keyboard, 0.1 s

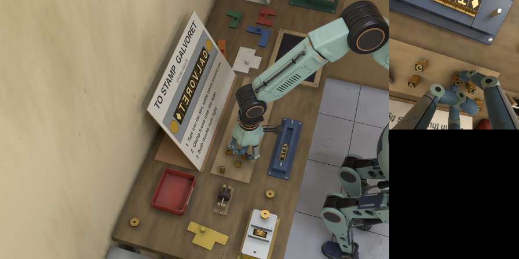R 133 1389 901, 1 100 0, -50 0 -87, 28, tips 0 28 102, 17 9 147, -16 9 147. Base. Camera 1422, -2 81 58, 100 2 0

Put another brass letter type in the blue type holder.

> x1 index -2 -1 0 middle 1 -1 -1
